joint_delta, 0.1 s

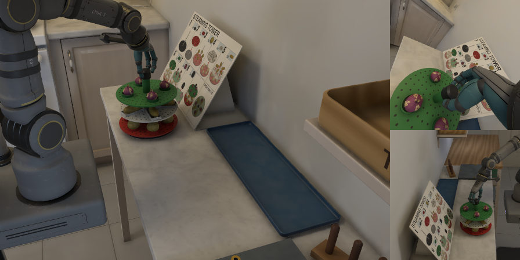R joints -37 -6 -2 119 14 31 -22, 370 266 189, 0 0 -100, 67 74 0, 35, tips 13 16 104, 18 63 105, 3 63 105. Torso joints 524. Base. Camera 145 -779 639, 29 80 -53, 94 -34 1

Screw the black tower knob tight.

R499501498499505501490491t500505500i500495500m500495500 B500500500
